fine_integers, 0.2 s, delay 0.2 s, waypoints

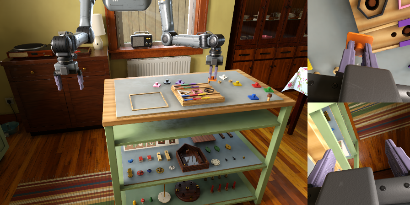R 596 -277 146, 0 0 -100, 0 -100 0, 94. L 401 505 105, 7 -1 -100, -34 -94 -2, 18. Base. Camera 1576 74 542, -89 5 -45, 6 100 -1
59628,-27673,14556,31413,-1,-7,9400,40129,50528,10476,-30858,5463,-1034,1759,0,0,0

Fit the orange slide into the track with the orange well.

59645,-27681,14646,31415,-2,3,9400,39451,46518,10018,-31312,974,-1519,1449,12,3,0
